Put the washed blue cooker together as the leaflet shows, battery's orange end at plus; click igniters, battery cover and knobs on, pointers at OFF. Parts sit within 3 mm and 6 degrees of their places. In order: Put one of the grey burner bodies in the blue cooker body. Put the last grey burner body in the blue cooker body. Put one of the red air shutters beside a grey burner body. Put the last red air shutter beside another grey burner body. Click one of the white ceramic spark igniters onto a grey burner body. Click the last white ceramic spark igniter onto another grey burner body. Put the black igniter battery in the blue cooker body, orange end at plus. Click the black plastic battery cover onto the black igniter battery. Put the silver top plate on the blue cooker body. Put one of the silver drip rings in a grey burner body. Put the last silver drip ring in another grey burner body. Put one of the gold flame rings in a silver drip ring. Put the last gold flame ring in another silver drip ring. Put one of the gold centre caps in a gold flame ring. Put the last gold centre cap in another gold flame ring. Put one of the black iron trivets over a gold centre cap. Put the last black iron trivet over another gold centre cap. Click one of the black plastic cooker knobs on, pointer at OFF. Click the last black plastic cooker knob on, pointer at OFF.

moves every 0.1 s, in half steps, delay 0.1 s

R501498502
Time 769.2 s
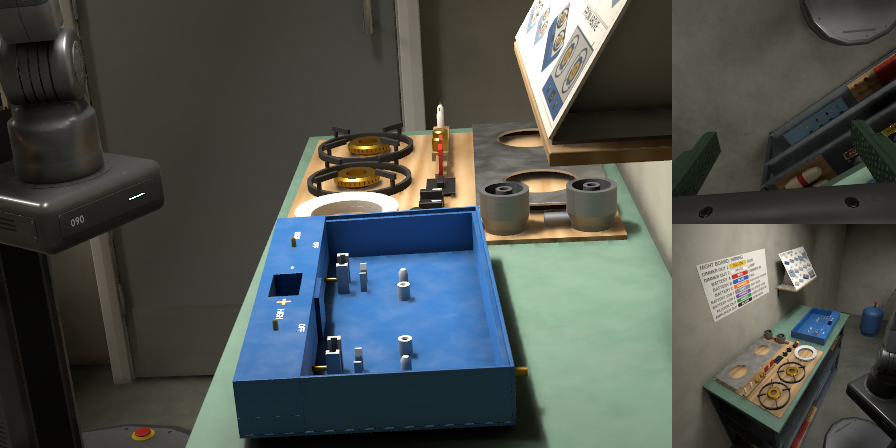C519 R358561586500600500560500580110e372475674

B504497504
B513491515
B525483529
B537475542
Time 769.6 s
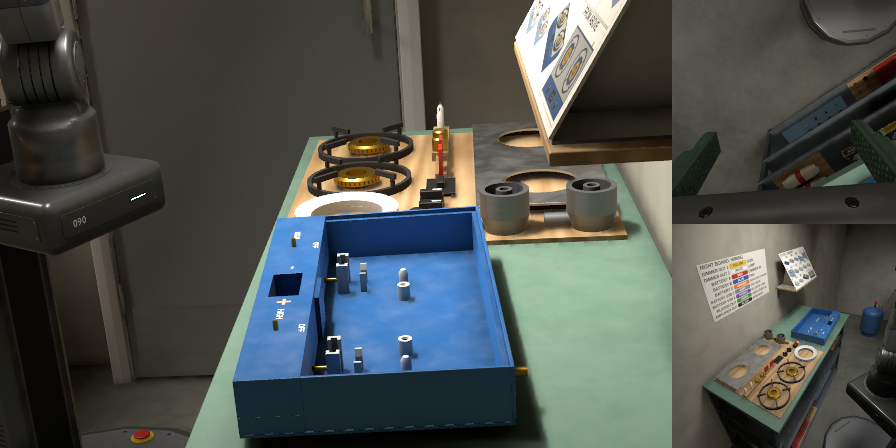C519 R362560583500600500558500581110e373475672

B545470550
B549468554
B548469554
B544471550
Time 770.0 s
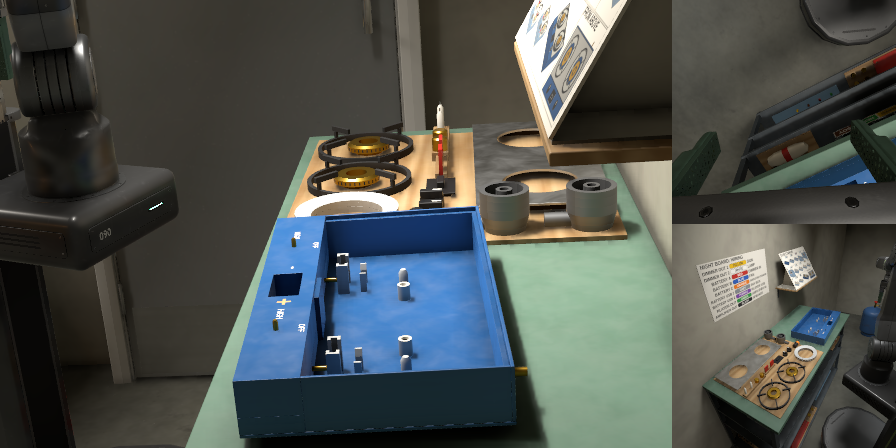C519 R389561563500600500545500589110e386475654

B535477540
B523484527
B510493512
hold
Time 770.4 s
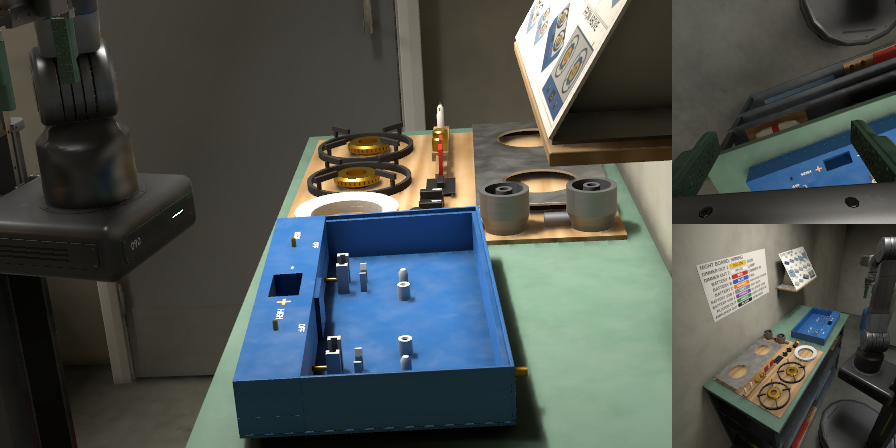C519 R410561552500600500536500593110e398475641

hold
hold
hold
hold
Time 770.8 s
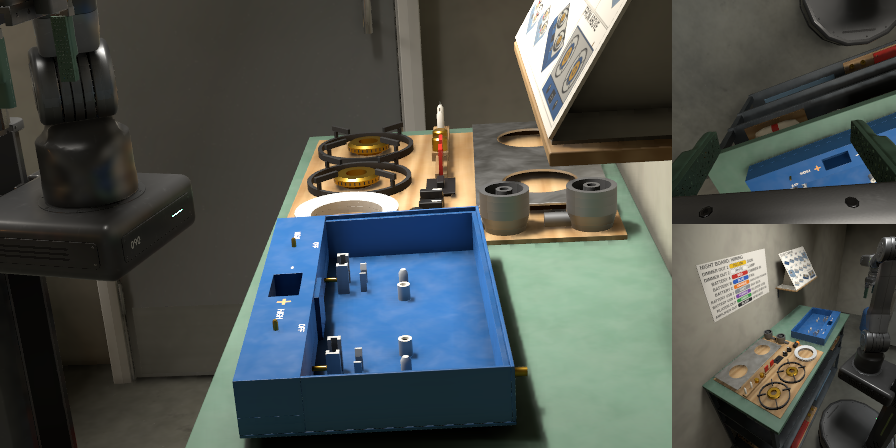C519 R409561552500600500536500593110e398475640

hold
hold
R511502508
R523508515
R544516530500498500500
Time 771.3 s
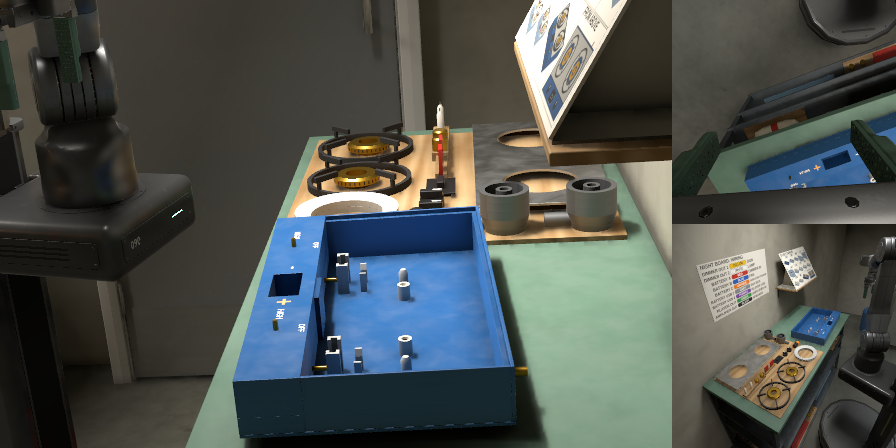C519 R410561553500600500536500593110e399475640

R563524540500496500482
R579530550500496500500
R585532554500496500500
R588532557500496500500
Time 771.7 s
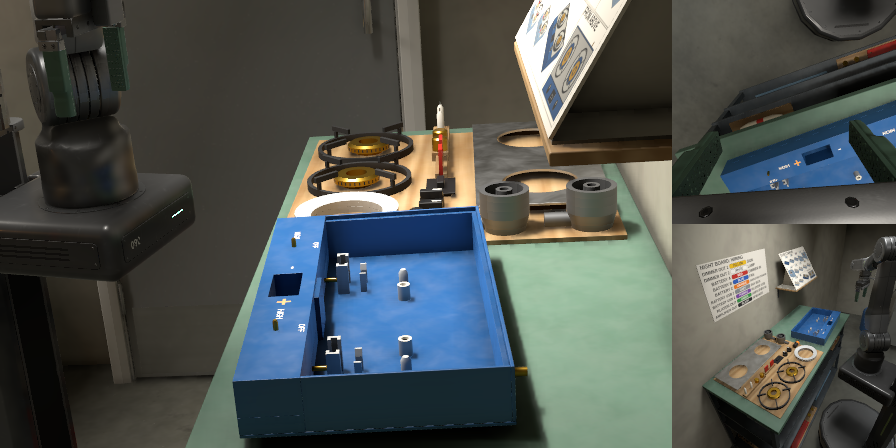C519 R424567561500600500534500594096e400474644

R588534557499494498500
R588534557
R588534555500496500500
R588534555502496499500
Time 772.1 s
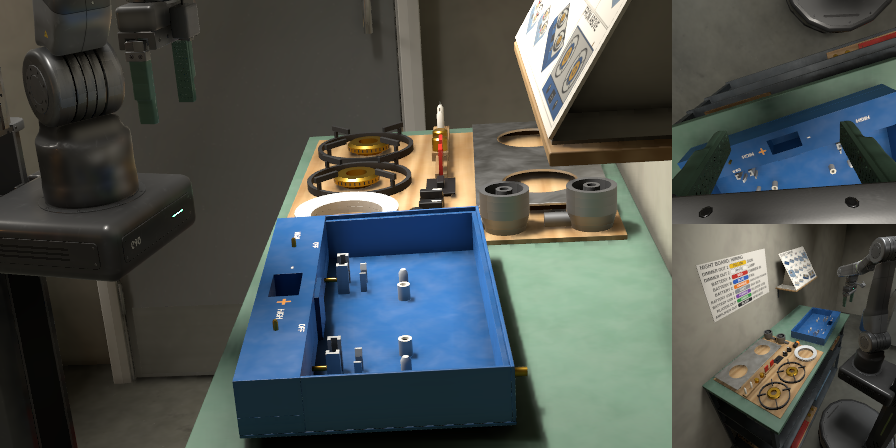C519 R443574573500600500531500595092e404474646

R589534554501494497500
R588534555
R588534555500496500500
R588534555500496500500
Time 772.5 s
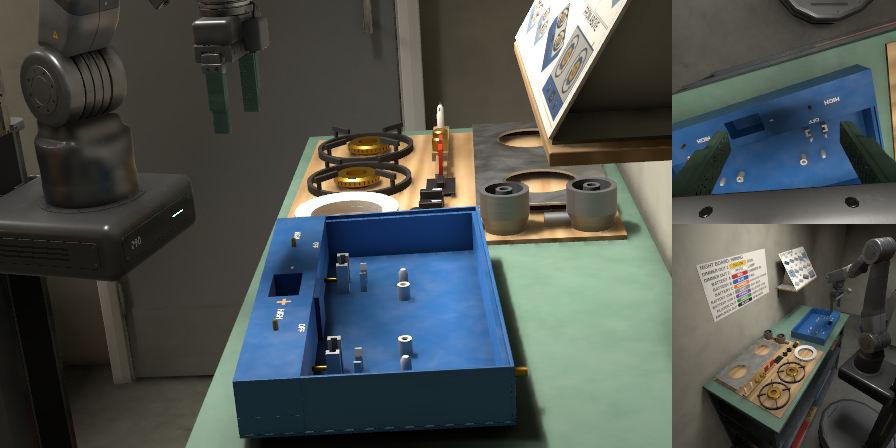C519 R462582585500600500527500596092e411475646

R588534555501496497500
R588534555501494497500
R588534555
R589534554500496500500
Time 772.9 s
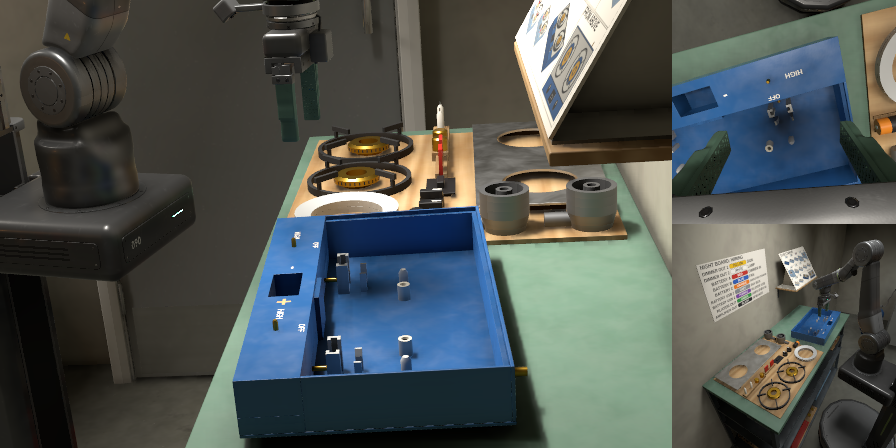C519 R480589596499600500524500597092e421478646

R588534555499496498500
R588536555501496497500
R587536553501496497500
R586536551502494499500
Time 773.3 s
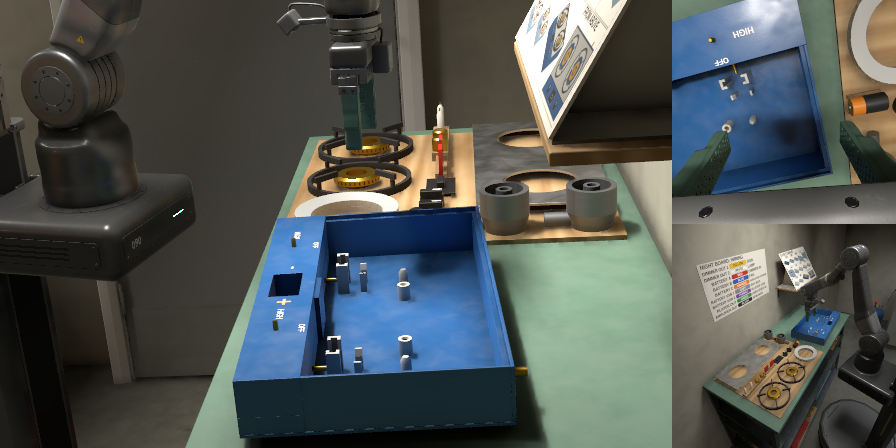C519 R499597608500600500521500598092e434482647

R585536554
R585538554500496500500
R585538554499496498500
R584540552501496497500
